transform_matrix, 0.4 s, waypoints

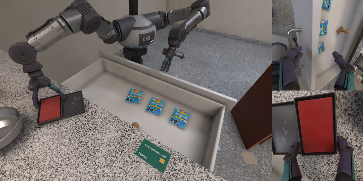R 249 -544 179, 29 -2 -96, -22 -97 -4, 76, tips 0 -44 98, 8 44 98, -8 44 98. L 316 -45 153, 20 -52 -83, 30 -77 56, 61, tips 0 36 97, 8 -36 97, -8 -36 97. Camera 677 -477 545, -57 42 -71, 58 82 1
right matrix: 0.931 -0.220 0.291 0.249 -0.223 -0.975 -0.023 -0.544 0.289 -0.043 -0.956 0.179; gripper: 0.076; thumb: 0.000 -0.044 0.098; index: 0.008 0.044 0.098; middle: -0.008 0.044 0.098
left matrix: 0.931 0.304 0.203 0.316 0.365 -0.772 -0.520 -0.045 -0.001 0.559 -0.829 0.153; gripper: 0.061; thumb: 0.000 0.036 0.097; index: 0.008 -0.036 0.097; middle: -0.008 -0.036 0.097

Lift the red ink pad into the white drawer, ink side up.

right matrix: 0.931 -0.220 0.292 0.249 -0.223 -0.974 -0.024 -0.544 0.289 -0.043 -0.956 0.179; gripper: 0.062; thumb: 0.000 -0.037 0.096; index: 0.008 0.038 0.097; middle: -0.008 0.038 0.097
left thumb: 0.000 0.037 0.097
